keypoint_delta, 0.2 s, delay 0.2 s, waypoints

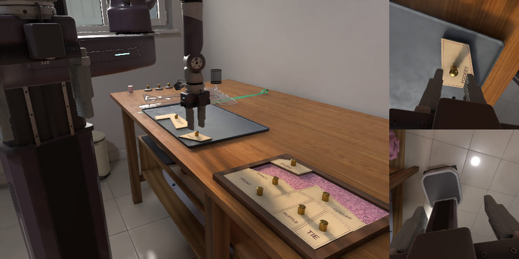R -194 104 347, 0 100 0, -62 0 -78, 94. L -4 327 953, 0 100 0, -82 0 -57, 36. Base. Camera 380, -1 34 94, 100 3 0

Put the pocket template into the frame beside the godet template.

R501500500 L502508499499501501499500500 B501500500
